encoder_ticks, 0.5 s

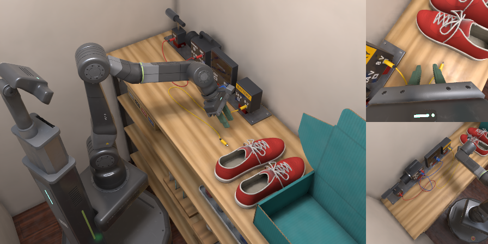R joints 36 13 89 -24 56 51, 370 -391 76, 11 -49 -86, -98 -21 0, 30. Torso joints 249. Camera -485 -848 1110, 54 42 -73, 59 -81 -3
2457,2198,3063,1776,2690,2634,30,249

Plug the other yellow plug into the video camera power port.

2461,2219,3085,1706,2757,2887,30,249
